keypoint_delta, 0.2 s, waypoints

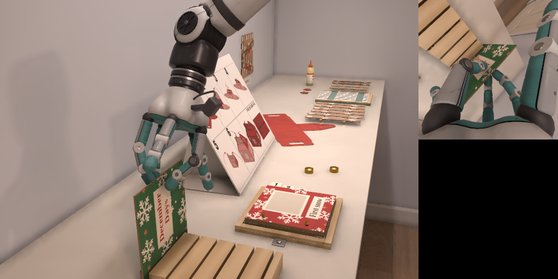R -82 281 630, -26 86 -43, -90 -6 43, 16, tips 0 -16 147, 111 -36 131, 9 13 147, -10 13 147, -111 -36 131. Camera 1244, -1 32 95, 100 2 0

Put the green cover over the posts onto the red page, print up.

R500502500504501498496500502t500500500i502499497m500500500r500501500l498499498
